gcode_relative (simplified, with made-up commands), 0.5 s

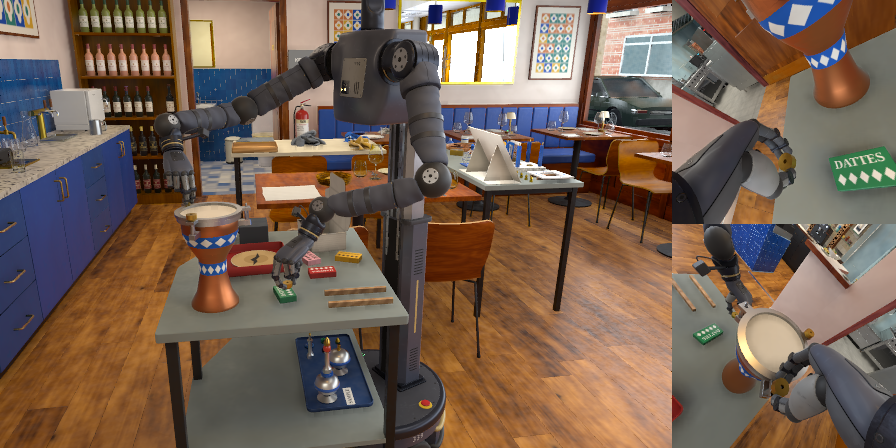R 625 -93 297, 0 0 -100, 5 100 0, 22, tips 15 28 124, 23 64 125, 7 65 125, -10 42 59, -21 41 53. L 439 166 88, 1 0 -100, -100 -10 -1, 19, tips 15 -31 123, 24 -64 125, 6 -65 125, -9 -40 60, -21 -39 55. Base. Camera 1029 1344 666, -51 -81 -30, -85 53 0

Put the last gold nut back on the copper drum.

T1 G91 G1 X0.0 Y0.0 Z0.0 A0.0 B0.0 C0.0 S5.8
T1 M100 (thumb) 1.0 7.7 -2.8
T1 M100 (index) -0.6 -3.1 -0.4
T1 M100 (middle) 0.3 -3.1 -1.3
T1 M100 (ring) 0.1 1.1 -1.9
T1 M100 (little) -0.3 0.7 -1.2
T2 G91 G1 X12.5 Y-34.2 Z111.3 A0.4 B0.1 C6.3 S5.2
T2 M100 (thumb) -2.2 16.2 7.3
T2 M100 (index) 1.0 -8.1 2.8
T2 M100 (middle) 0.2 -7.5 3.8
T2 M100 (ring) -0.7 -1.2 -2.5
T2 M100 (little) -0.2 -1.6 -2.6
